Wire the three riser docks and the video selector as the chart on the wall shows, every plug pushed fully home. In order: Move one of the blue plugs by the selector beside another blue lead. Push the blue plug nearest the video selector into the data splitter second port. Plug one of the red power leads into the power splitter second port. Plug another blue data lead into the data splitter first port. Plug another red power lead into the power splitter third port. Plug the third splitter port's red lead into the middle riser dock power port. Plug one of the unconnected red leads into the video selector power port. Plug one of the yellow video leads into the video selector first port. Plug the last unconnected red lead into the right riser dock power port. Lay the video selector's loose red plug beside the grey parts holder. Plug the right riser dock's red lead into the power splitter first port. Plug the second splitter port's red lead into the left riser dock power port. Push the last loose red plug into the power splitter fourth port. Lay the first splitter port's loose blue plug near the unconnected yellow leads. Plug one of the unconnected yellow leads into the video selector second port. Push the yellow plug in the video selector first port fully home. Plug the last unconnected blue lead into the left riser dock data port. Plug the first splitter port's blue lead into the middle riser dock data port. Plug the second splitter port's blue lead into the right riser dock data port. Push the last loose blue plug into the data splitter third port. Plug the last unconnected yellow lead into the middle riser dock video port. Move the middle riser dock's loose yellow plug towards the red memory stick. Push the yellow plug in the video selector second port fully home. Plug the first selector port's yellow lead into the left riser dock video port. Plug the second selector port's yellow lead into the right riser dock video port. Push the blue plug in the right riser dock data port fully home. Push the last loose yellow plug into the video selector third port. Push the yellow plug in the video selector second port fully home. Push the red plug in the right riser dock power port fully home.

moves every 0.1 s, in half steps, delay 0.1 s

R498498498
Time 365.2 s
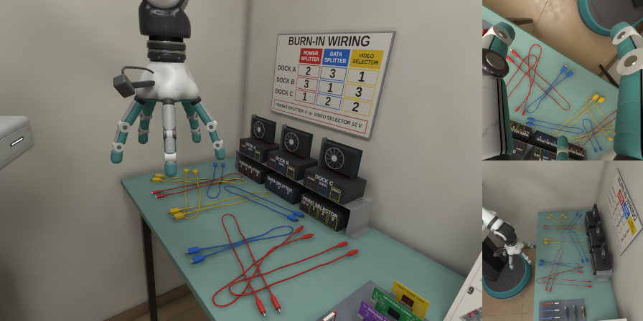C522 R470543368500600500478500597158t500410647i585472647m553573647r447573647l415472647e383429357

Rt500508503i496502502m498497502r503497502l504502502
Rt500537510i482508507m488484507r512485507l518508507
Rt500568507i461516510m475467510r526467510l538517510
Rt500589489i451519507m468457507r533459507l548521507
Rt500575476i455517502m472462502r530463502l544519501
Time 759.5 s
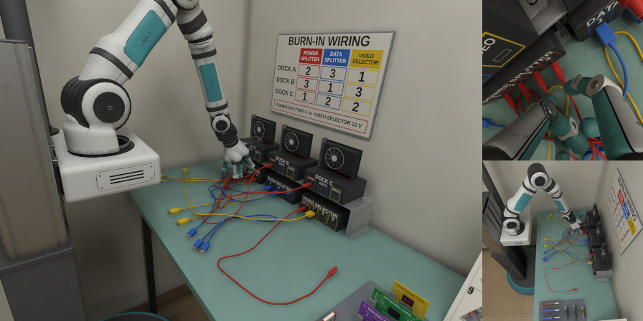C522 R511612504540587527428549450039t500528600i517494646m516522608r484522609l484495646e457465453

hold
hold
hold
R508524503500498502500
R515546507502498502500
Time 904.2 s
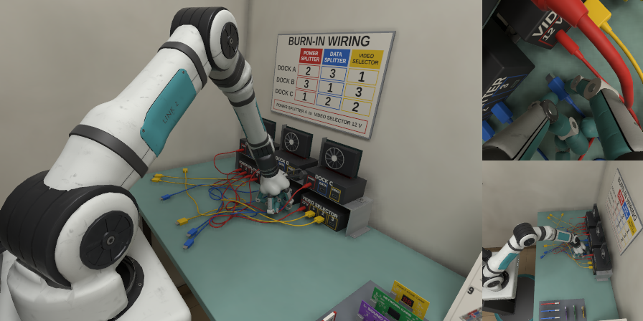C522 R543623459539591517417542463039t500528600i516496648m516522608r484522608l488494646e484497382

R503504490
R503504490i496500497l497503502
R503504492i494500495l494506504
Ri493499495l494508504
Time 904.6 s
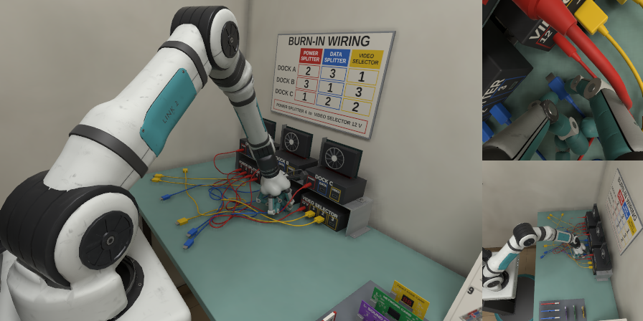C522 R544623458539591518417542463039t500528599i514496647m516522608r484522608l487494646e484496381

Ri494500496l495507502
R500500496i497500499l501503499
Ri500501501l505500497
Ri503502504l506497496
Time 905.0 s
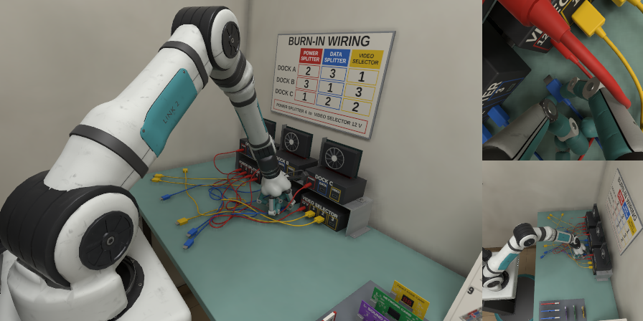C522 R544623457539591517417542464039t500528600i510495644m516522608r484522608l482499649e484496381

Ri505503504l508493496
Ri506504504l509492495
R500502498500500500500i507505503l509493495
R500504498i504505501l506497497
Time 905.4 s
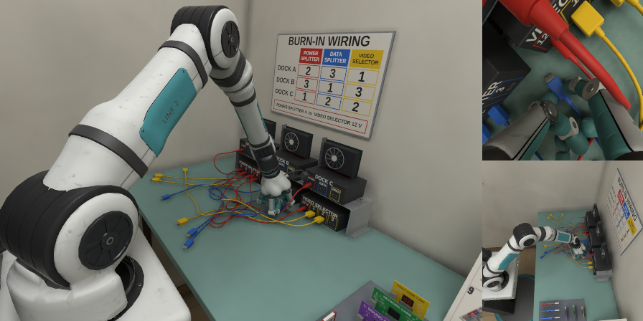C522 R544623457539591517417542463039t500528599i516496649m516522608r484522608l490492645e484496381

Ri499504497l500503501
Ri496502496l494510504
Ri502498498l491503501
Ri503495498l491496500
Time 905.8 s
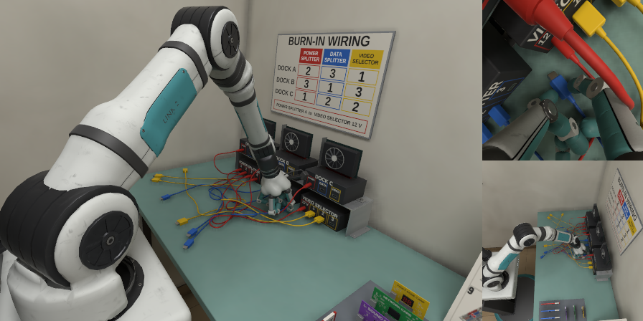C522 R544623457539591517417542463039t500528599i517497648m516522608r484522608l488494646e484496382

Ri504494499l494487499
Ri501494498l493490499
Ri499500500l499499498
Ri498503501l501506500
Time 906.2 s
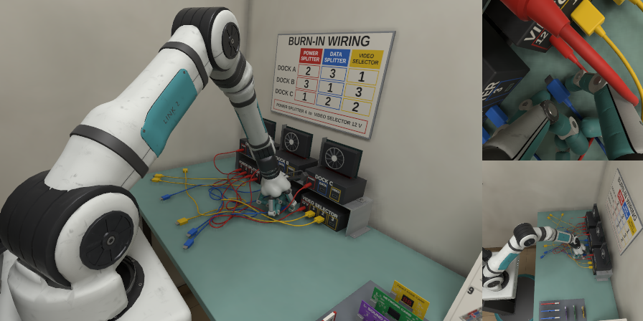C522 R544624457539591517417542463039t500528600i520491645m516522608r484522608l481484644e484497382

Rl502508502
Rl502506502
Ri499501500l501504502
hold
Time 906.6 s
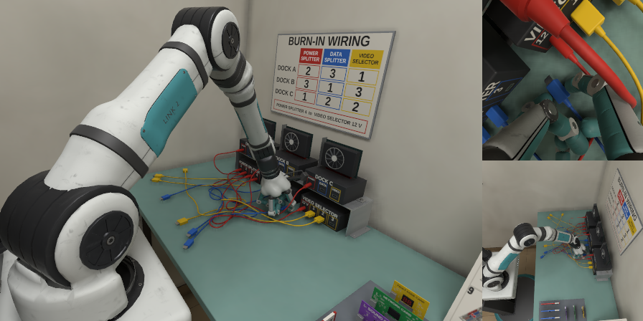C522 R544624457539591517417542463039t500528599i518494647m516522608r484522608l482492646e484497382

hold
Rl501501500
hold
R500498498498498498500
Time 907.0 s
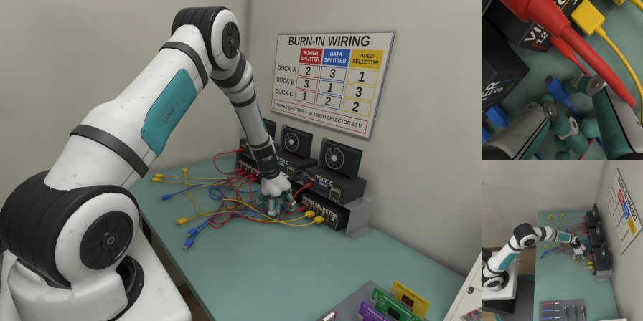C522 R544624457539591517417542463039t500528600i517494647m516522608r484522608l482494647e484497382

R500500496494490494500
R498502496489484493500
R498502496487484493500
R498500496490488495500
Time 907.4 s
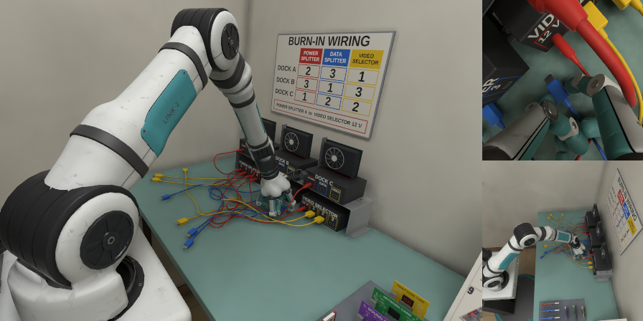C522 R544624457541590514422543454039t500528599i517494646m515522608r484522608l483493647e484497383

R498500496494494496500l499502500
Rl498505500
Rl497507500
Rl497509500
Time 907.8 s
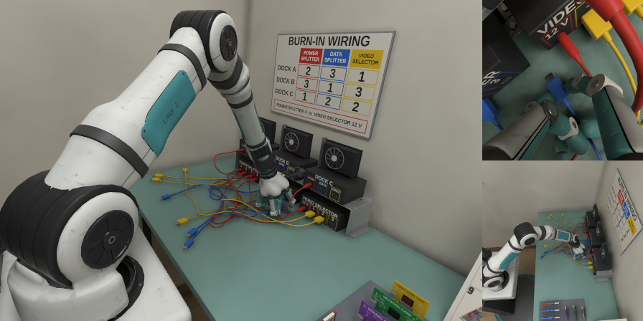C522 R544624457542590512425543450039t500528600i517494646m515522608r484522608l483493646e483498383

Rl496510500
hold
Rl496508501
Ri490503498l498503501
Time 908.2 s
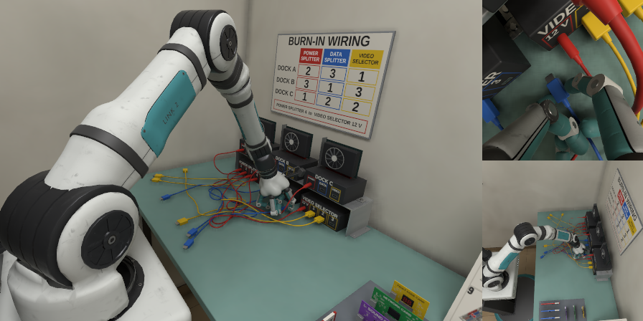C522 R544624457543590513425543450039t500528599i517494646m515522608r484522608l483496646e483498383

Ri483506490l509503499
Ri482506489l518505489
Ri482505488l518505488
Ri481503487
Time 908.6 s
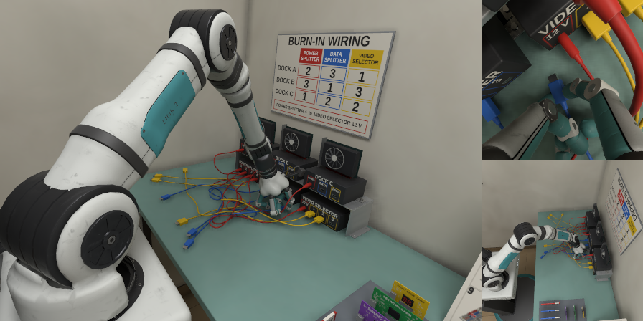C522 R544624457542590513425543450039t500528600i512499644m515522608r484522608l484496647e483498383

Ri481500487
Ri481499488
hold
Ri482499489
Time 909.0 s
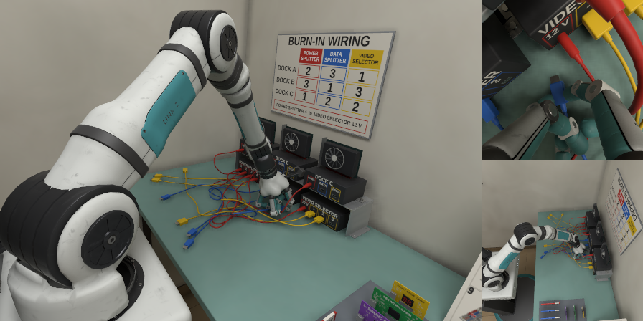C522 R544624457542590513425543449039t500528599i511500643m515522608r484522608l484496646e483498383

hold
hold
R500496496506500506500
R502490494511500507500
R502486494513500509500
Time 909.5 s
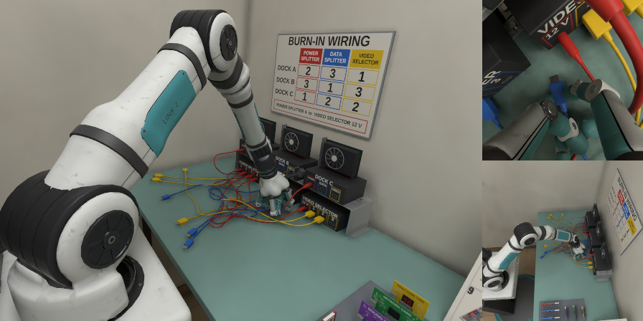C522 R544624457540590515424542451039t500528600i511500643m516522608r484522608l484497645e484496382

R500486496513500507500
R502490496508500503500
R500494498504500502500
hold
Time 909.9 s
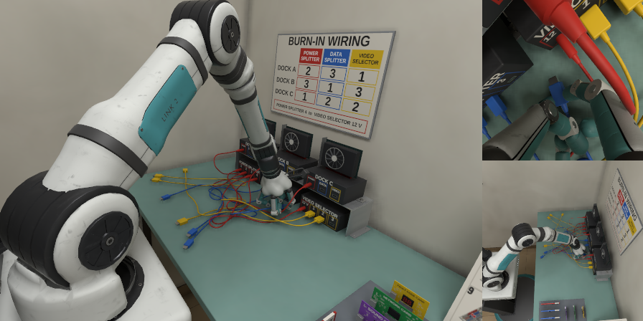C522 R544622457537590521422543454039t500528599i510500643m516522608r484522608l483498645e484494379

R500498498
R500498500500498500500
R497498510504492496500
R494498523509486489500
